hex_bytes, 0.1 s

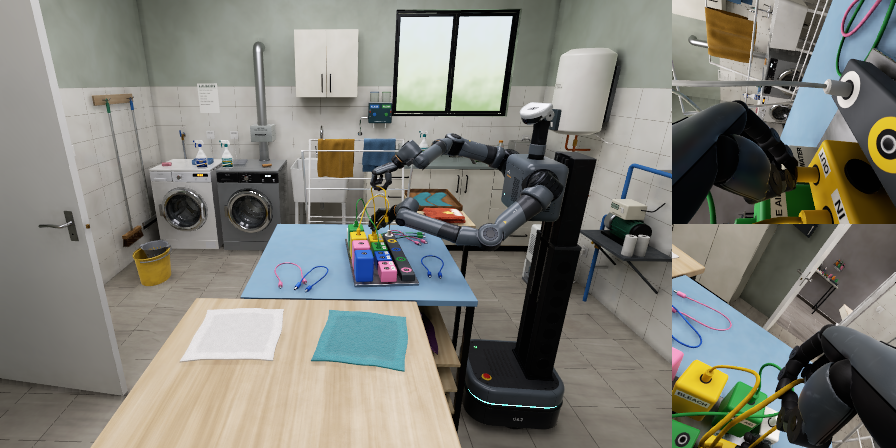R 184 446 1660, -16 99 -3, -99 -15 8, 0, tips 14 41 106, 24 46 108, 6 45 64, -14 42 56. L 180 636 1703, -66 75 5, 13 19 -97, 0, tips 14 -40 124, 24 -57 126, 6 -48 125, -13 -47 121. Base. Camera 736, 0 34 94, 100 0 0

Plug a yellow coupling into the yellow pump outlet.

800800800800800800FFF8008008008008008008008008008008008007D47EA7AE800800800E8B80087F80D80D78B80280079880D8007B2800800800800
